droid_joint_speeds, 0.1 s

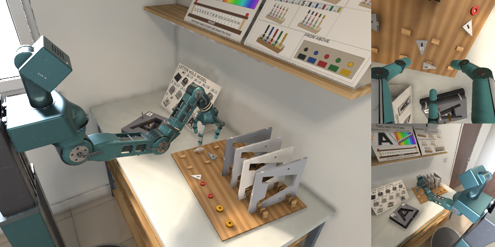R joints -7 62 76 -15 -107 -162, 639 48 968, -9 3 -99, -94 33 10, 92, tips 0 -61 152, 44 25 152, -45 26 152. Torso joints 525. Base. Camera 55 -792 1713, 42 72 -55, 87 -50 1

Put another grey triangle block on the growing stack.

[0.00, 0.00, 0.00, 0.00, 0.00, 0.00, 0.50, 0.000, 0.029, 0.001, 0.000, 0.000, 0.000, 0.025, -0.013, 0.000, 0.000, 0.000, 0.000, 0.00]
